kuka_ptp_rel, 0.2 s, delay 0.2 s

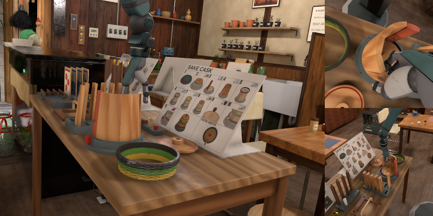R joints -26 64 89 27 -143, 554 204 157, 59 -11 -80, -78 15 -60, 13, tips 18 52 120, 23 79 99, 3 81 104. Torso joints 890. Base. Camera 360 -691 323, 26 94 -20, 96 -25 9

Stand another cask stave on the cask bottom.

PTP_REL {A1 -0.07, A2 -2.17, A3 1.44, A4 0.69, A5 0.32}
GRIP(12.5)
